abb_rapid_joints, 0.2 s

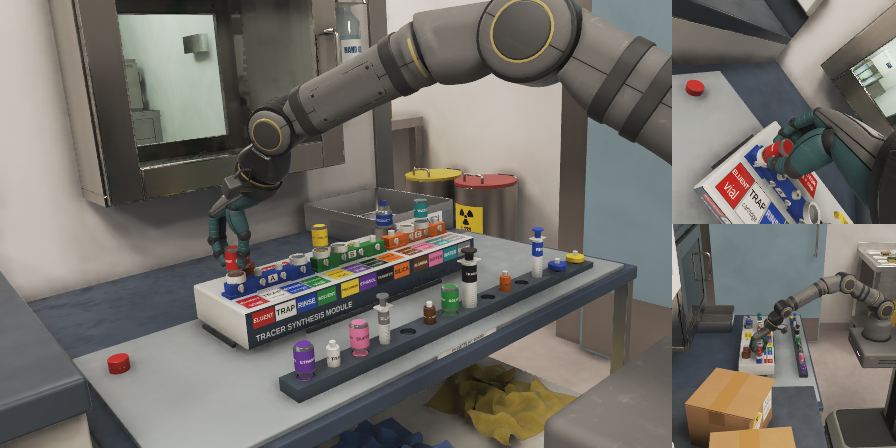R joints -14 49 8 62 -21 33 22, 656 201 902, 1 0 -100, 99 17 1, 16, tips 12 24 104, 20 53 105, 5 53 105. Torso joints 501. Base. Camera -69 567 1145, 77 -59 -25, -62 -78 -7
MoveAbsJ [-14.5,49.3,8.2,61.9,-20.9,33.1,22.1], vmax, fine, tool0;
g_MoveTo 16.0;
Set_thumb [12.3,24.2,104.2];
Set_index [20.5,52.6,104.6];
Set_middle [5.0,53.0,105.1];
Set_torso [500.6];
Set_base [0.0,0.0,0.0];

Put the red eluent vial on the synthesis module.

MoveAbsJ [-14.8,50.6,7.7,62.3,-21.1,32.0,22.6], vmax, fine, tool0;
g_MoveTo 0.4;
Set_thumb [14.4,47.2,95.7];
Set_index [18.5,43.1,101.7];
Set_middle [4.6,41.5,100.2];
Set_base [-0.1,0.2,0.0];
